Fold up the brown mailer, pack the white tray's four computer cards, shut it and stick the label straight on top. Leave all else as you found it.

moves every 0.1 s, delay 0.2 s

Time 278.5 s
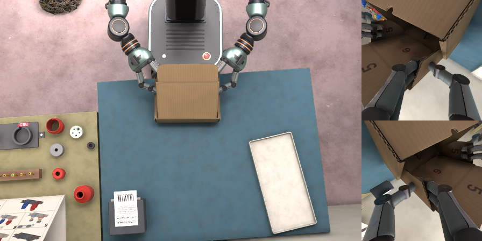C581 R484798322559524423575448541001t500479644i512495644m488500646e449767445 L530798322443523421576553461001t500522644i512506644m488500646e563767446

R501511503t500510497i500493496m500488493 L500511503499500501500t500491497i500506497m500511494
R500512503499500500500t500509498i500494497m500488494 L500512503t500492498i500505497
R500512503t500508498 L500512503t500494498i500505497
R500511503t500507498i500495497m500489494 L500511503499501500500t500494499i500504498m500511495
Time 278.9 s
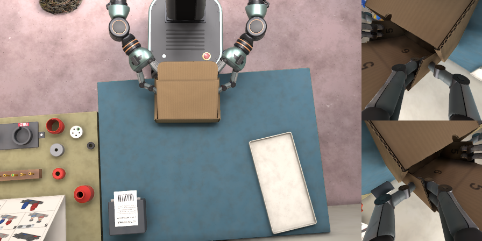C581 R484802323559523422575449542002t500479645i512496645m488500646e449767445 L530802324443522421575553460002t500522644i512505644m488499646e563767446

R500508502500499499500 L500507502t500495499m500510495
Rt500506498
Rt500505499i500495497m500490495 Lt500496499
R500503501501500500500
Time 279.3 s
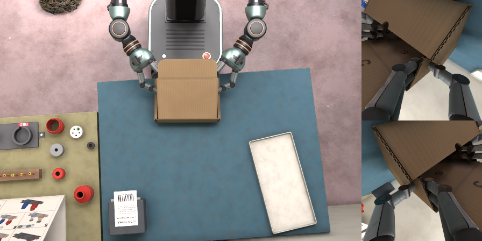C581 R484804323559522422575449543002t500479645i512496645m488500646e449767444 L530804324443521421575551459002t500522644i512505645m488499646e564767446

hold
Lt500497499i500503498m500507496
Rt500504499 Lt500499500i500501500m500503499
L499501501t500501500i500499500m500499500
L499500501t500502500i500498500m500498500
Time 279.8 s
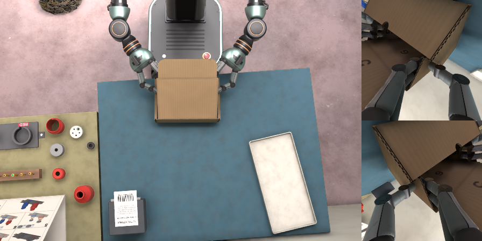C581 R484804323559522422575450543002t500479645i512496645m488500646e449767444 L530804324443521421575551459003t500522644i512505645m488499646e564767446

L500499503t500504500i500497500m500497500
L502496513t500505500i500496500m500496500
L506494524t500514501i500478501m500480500
L517493527499501498500t500515500i500475501m500479500
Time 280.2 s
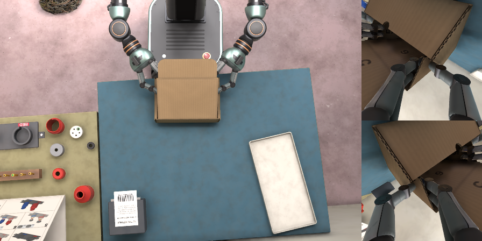C581 R484804323559522422575450543002t500479645i512496645m488500646e449767444 L530804325443521421575552459008t500525644i512502645m488497646e564767448

L529493522498501496500t500509501i500478501
L534493516501502498500t500499500
L530491511506502502500t500494500
L520489507512502506500t500492500
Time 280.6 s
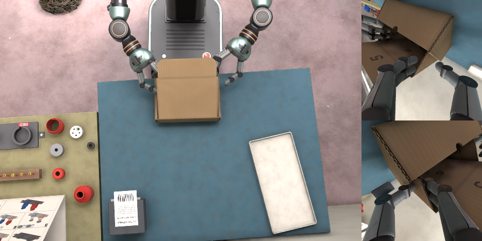C581 R484804323559522422575450543002t500479645i512496645m488500646e449767444 L538801335442523421576549458043t500538645i512479646m488477646e575764457

L509490505516502508500t500493500i500499500
L503490504517502509500t500493500
L500490503517501509500t500496500
L499490503517501510500
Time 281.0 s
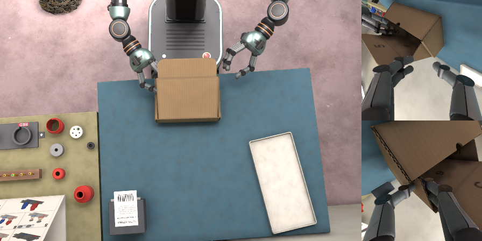C581 R484804323559522422575450543002t500479645i512496645m488500646e449767444 L546798338438531428570562466037t500529645i512476646m488475646e587761457

L498491503517501510500
L498491503517501510500
L497491502517501510500
L497491502516501510500
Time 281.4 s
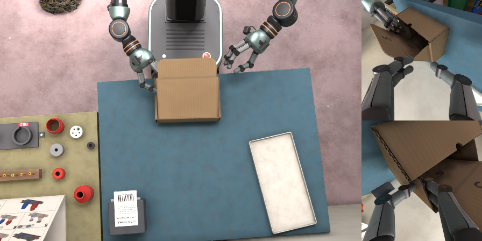C581 R484804323559522422575450543002t500479645i512496645m488500646e449767444 L545794340431539439559579484034t500526645i512475646m488475646e592760454

L497491502516501510500
L497491502517502510500
L497491502517502510500
L498491502517501510500
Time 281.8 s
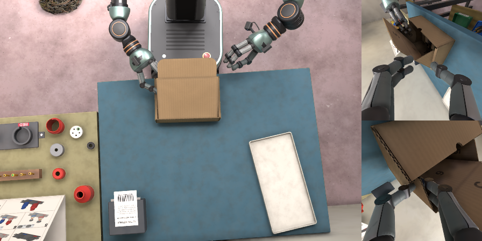C581 R484804323559522422575450543002t500479645i512496645m488500646e449767444 L544790341424541450546589503034t500526645i512475646m488475646e597760449

L498492503517501510500
L497492503516501510500
L497492503516502510500
L496491502517502510500
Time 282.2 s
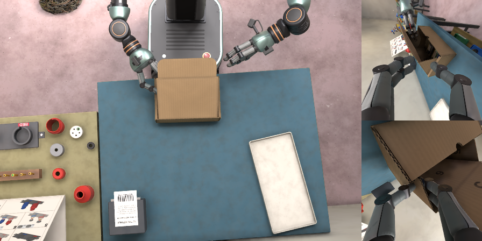C581 R484804323559522422575450543002t500479645i512496645m488500646e449767444 L543787342418541460535591522034t500526645i512475646m488475646e599760444

L495492501517501509500
L489495500515501509500
L484498499513501508500
L487500499508501505500
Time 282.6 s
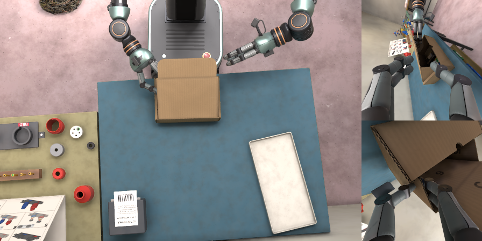C581 R484804323559522422575450543002t500479645i512496645m488500646e449767444 L541784343412537470523587543034t500526645i512475646m488475646e598761438

hold
hold
hold
hold
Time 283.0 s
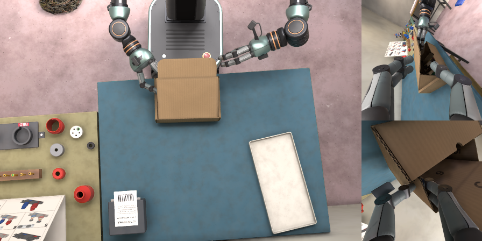C581 R484804323559522422575450543002t500479645i512496645m488500646e449767444 L537784342409534475518584551034t500526645i512475646m488475646e594763436

hold
L500500500
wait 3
L487502498501498500500
L476505495502496500500
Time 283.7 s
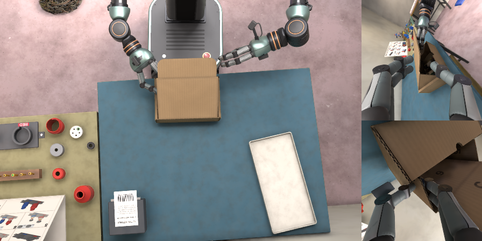C581 R484804323559522422575450543002t500479645i512496645m488500646e449767444 L537784342410534475518584551034t500526645i512475646m488475646e594763436

L472506494
Ri500494496 L476507494
L486504497
hold
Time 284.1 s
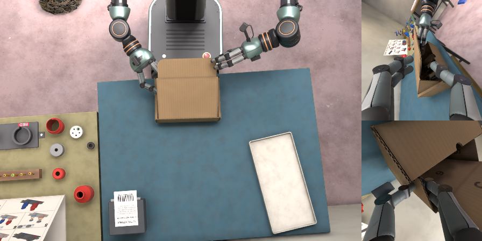C581 R484804323559522422575450543002t500479645i512496645m488500646e449767444 L528787340410535472516583553034t500526645i512475646m488475646e582767435

hold
hold
Lt500496500i500504500m500504500
Li500505500
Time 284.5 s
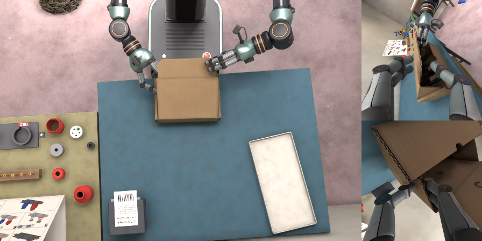C581 R484804323559522422575450543002t500479645i512496645m488500646e449767444 L527787340410535472516583553034t500526645i512475646m488475646e581767435

Lt500496500m500504500
Lt500496500i500505500m500504500
Lt500496500i500505500m500504500
Lt500496500i500505500m500504500
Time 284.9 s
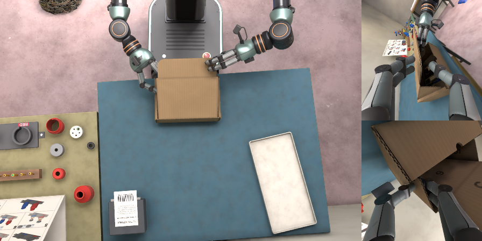C581 R484804323559522422575450543002t500479645i512496645m488500646e449767444 L526787340410535472516583553026t500522645i512480646m488479646e581767435

Lt500496500i500505500m500504500
Lt500496500i500505500m500504500
Lt500496500i500505500m500504500
Lt500496500i500499500m500504500
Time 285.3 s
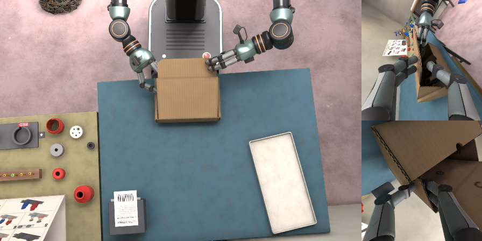C581 R484804323559522422575450543002t500479645i512496645m488500646e449767444 L526787340410535472516583553016t500517645i512485647m488483646e581767435

Lt500496500i500499500m500504500
Lt500496500m500505500
Lt500496500m500500501
Lt500496501m500499500
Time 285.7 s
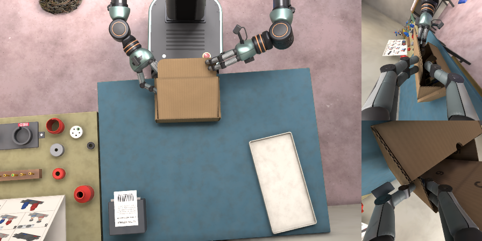C581 R484804323559522422575450543002t500479645i512496645m488500646e449767444 L527787340410535472516583553009t500513645i512486647m488487647e581767435

Lt500496501
Lt500495500
Lt500496497i500505498m500506498
Lt500489494i500511496m500513496
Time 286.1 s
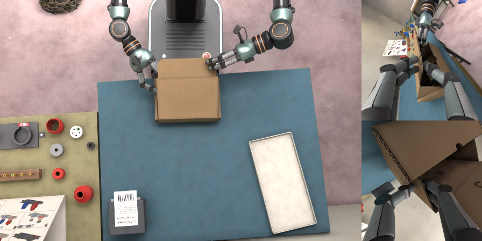C581 R484804323559522422575450543002t500479645i512496645m488500646e449767444 L527787340410535472516583553004t500507646i512486647m488487647e581767435

Lt500484490i500517493m500518493
Lt500482490i500516494m500518493
Li500514494
Lm500516493
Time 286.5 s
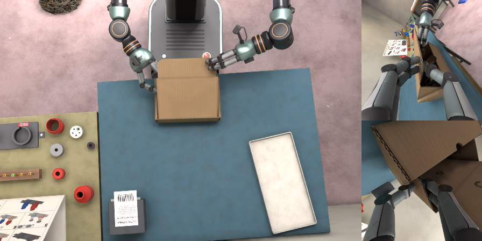C581 R484804323559522422575450543002t500479645i512496645m488500646e449767444 L526787339410534472516584553000t500505644i512490646m488490646e581767435

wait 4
L500503502496502498500
L500505503492503497500
L500506503490504496500
L500506503490504497500
L500505502494503498500
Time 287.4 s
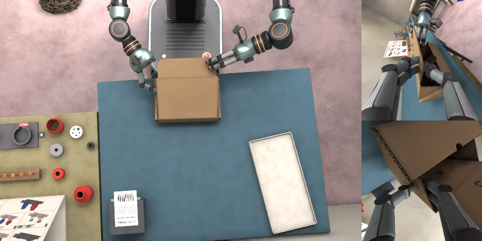C581 R484804323559522422575450543002t500479645i512496645m488500646e449767444 L526789340411535472520587544000t500505644i512490646m488490646e580767436

L500503502
hold
hold
R500501501t500502500i500497498m500495498
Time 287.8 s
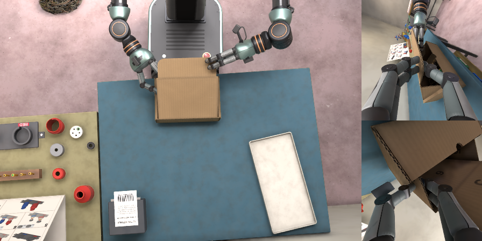C581 R484804323559522422575450543002t500479644i512496645m488500646e449767444 L526789340410534472522590539000t500505644i512489646m488490646e580767436

R500500501t500499500i500499500m500499500
R498499501t500498500i500501500m500501500
R496499503t500497500i500503500m500503500
R494498513t500495500i500504499m500504499
R491496524t500490501i500513500m500512500
